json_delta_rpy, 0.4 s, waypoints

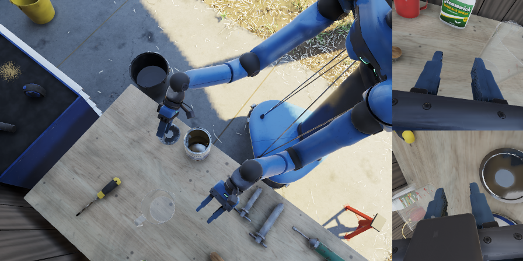R 753 102 88, 40 58 -70, -40 -58 -71, 36. L 628 437 144, 75 51 -41, 60 -79 12, 44. Camera 660 480 1222, -3 -31 -95, -99 12 0

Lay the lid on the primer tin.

{"right": {"position": {"x": 0.0, "y": 0.3, "z": -8.8}, "rotation": {"roll": 0.0, "pitch": 0.2, "yaw": 0.0}}, "left": {"position": {"x": 0.4, "y": 0.0, "z": -0.8}}}
